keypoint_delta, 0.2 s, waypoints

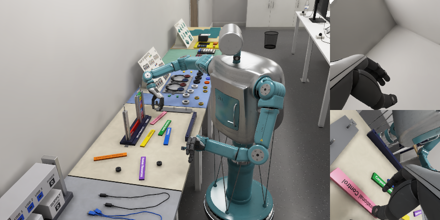R -112 922 1770, -20 95 -25, 81 2 -59, 24, tips 15 20 124, 15 74 125, 7 44 74. L 59 785 1038, -26 17 -95, 6 98 17, 32, tips 14 -23 125, 21 -70 125, 4 -70 125. Base. Camera 1005, -3 47 88, 100 6 0

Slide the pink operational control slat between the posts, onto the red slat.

R503529510506499484511497491t500500500i500499500m500500500 L500500500500505501499496499t500500500i500500500m500500500 B500500500
